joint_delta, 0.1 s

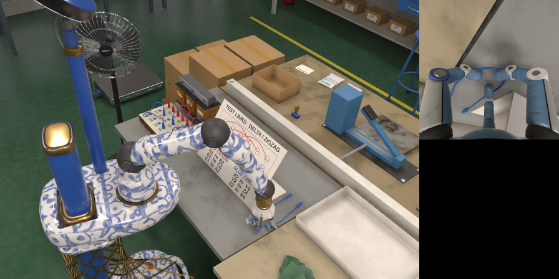R joints 32 54 10 99 7 24 -149, 522 -160 -1, 13 14 -98, -44 90 8, 26, tips 0 -22 130, 17 9 129, -19 11 133. Torso joints 585. Base. Camera -19 -1106 1359, 24 72 -65, 95 -30 1

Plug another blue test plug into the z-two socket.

R530486497555504467504512t500494505i510507507m500500500 B500500500
